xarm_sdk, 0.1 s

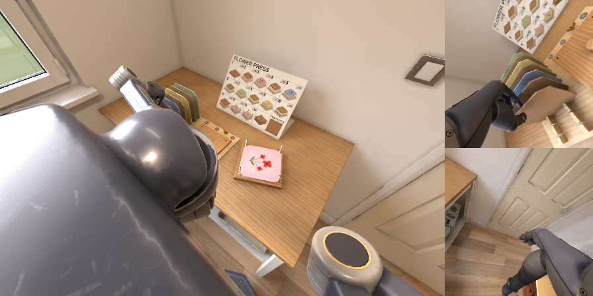R 421 -256 1054, 0 0 -100, 100 0 0, 96, tips 15 -12 123, 21 106 124, 4 106 125, -13 107 122, -28 104 102. L 186 815 985, -13 37 -92, -94 -33 0, 5, tips 15 -32 124, 15 -61 125, 6 -44 74, -10 -40 66, -21 -39 59. Base. Head 58 50. Camera 74 68 1506, 34 54 -77, 85 -53 0
right.set_servo_cartesian([420.7, -256.1, 1054.0, -179.8, 0.1, 90.0])
right.set_gripper_position(850)
right.move_thumb(14.9, -12.0, 123.1)
right.move_index(21.1, 105.6, 124.2)
right.move_middle(3.9, 106.3, 125.3)
right.move_ring(-12.5, 106.7, 121.6)
right.move_little(-28.2, 104.4, 102.2)
left.set_servo_cartesian([186.2, 815.1, 985.5, -180.0, 23.0, -70.8])
left.set_gripper_position(43)
left.move_thumb(14.6, -32.3, 124.2)
left.move_index(15.5, -60.8, 125.3)
left.move_middle(6.1, -43.6, 73.9)
left.move_ring(-9.9, -40.2, 65.9)
left.move_little(-21.2, -39.3, 59.4)
base.move(0.0, 0.0, 0.0)
head.move(57.9, 50.0)

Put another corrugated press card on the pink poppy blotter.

right.set_servo_cartesian([420.7, -256.0, 1054.1, -179.9, 0.0, 90.0])
left.set_servo_cartesian([186.6, 815.2, 981.4, -180.0, 23.0, -70.8])
left.move_thumb(14.7, -32.3, 124.2)
left.move_index(15.4, -60.7, 125.3)
left.move_middle(6.0, -43.7, 74.1)
left.move_ring(-10.0, -40.3, 65.6)
left.move_little(-20.9, -39.3, 59.4)
